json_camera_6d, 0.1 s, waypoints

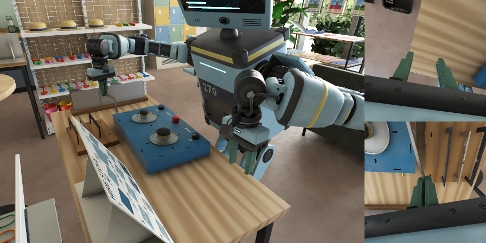R -361 -131 1161, -1 89 45, -71 32 -63, 3. L 152 110 655, 1 89 45, -57 -37 73, 46. Base. Camera 614, 0 -89 -46
{"right": {"position": [-0.361, -0.131, 1.161], "rotation": [0.708, 0.328, -0.626, -0.706, 0.315, -0.634], "gripper": 0.003}, "left": {"position": [0.152, 0.110, 0.655], "rotation": [-0.823, 0.263, -0.504, -0.569, -0.370, 0.735], "gripper": 0.046}, "base": [0.000, 0.000, 0.000]}

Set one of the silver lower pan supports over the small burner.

{"right": {"position": [-0.345, -0.140, 1.157], "rotation": [0.793, 0.277, -0.543, -0.610, 0.364, -0.704], "gripper": 0.000}, "left": {"position": [0.152, 0.110, 0.655], "rotation": [-0.830, 0.255, -0.497, -0.558, -0.370, 0.743], "gripper": 0.046}, "base": [0.000, 0.001, 0.000]}
